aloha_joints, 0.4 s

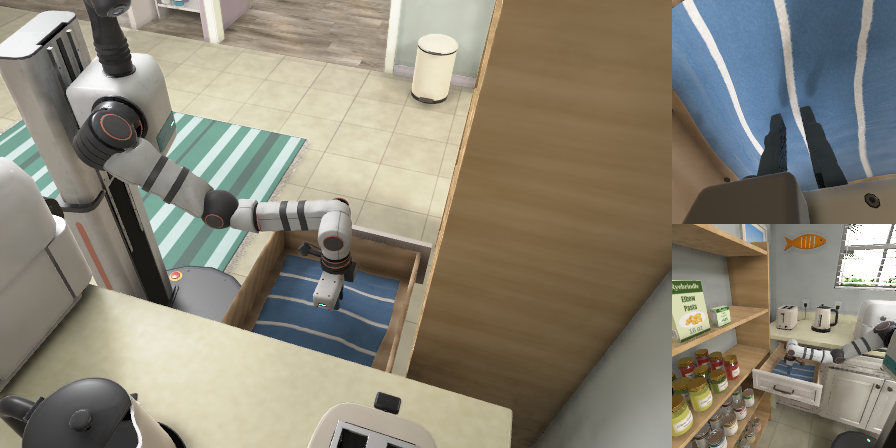R joints 47 2 52 0 -96 11, 555 -248 765, 6 -3 -100, -22 -98 1, 20. Torso joints 696. Camera 581 -949 1699, -4 71 -70, 100 8 3
[0.824, 0.040, 0.915, 0.001, -1.681, 0.193, 0.21, 0.696]

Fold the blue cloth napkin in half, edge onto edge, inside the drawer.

[0.746, 0.213, 1.047, 0.103, -1.793, 0.099, 0.52, 0.697]
